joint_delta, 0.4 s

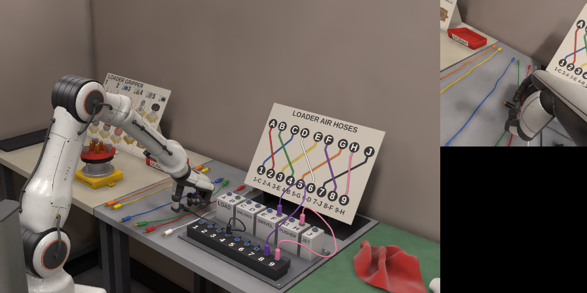R joints 22 19 114 26 12 -19, 659 -178 13, 9 18 -98, 88 -48 -1, 8, tips 24 46 155, 25 88 157, 8 61 105, -14 57 94, -31 56 84. Torso joints 467. Base. Camera -938 -658 890, 91 21 -36, 23 -97 2

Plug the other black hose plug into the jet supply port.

R514512493652522309499t500500500i500500500m500500500r500500500l500500500 B500500500
